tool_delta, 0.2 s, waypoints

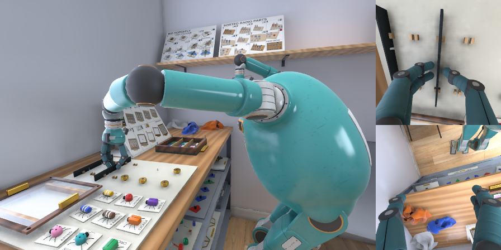R 323 54 1183, 0 100 0, -52 0 -86, 126, tips 0 -75 146, 12 74 147, -12 74 147. L -291 267 684, -9 100 4, 94 10 -33, 15, tips 0 17 145, 12 -16 147, -12 -16 147. Base. Camera 299, -1 17 98, 100 3 0

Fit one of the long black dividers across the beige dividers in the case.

R500500500 L500500501500500500491t500495500i500505500m500505500 B500500500
